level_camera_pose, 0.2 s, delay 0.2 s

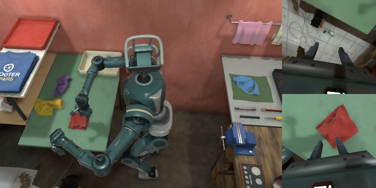R -408 1400 891, -14 99 1, -86 -13 50, 43. L -453 1332 595, 0 100 0, 100 0 9, 66. Base. Camera 2274, -1 79 61, 100 1 0
R398850473486599501414487550043 L387833399500600500600500509066 B500500500

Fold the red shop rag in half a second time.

R399854474487599502404487524043
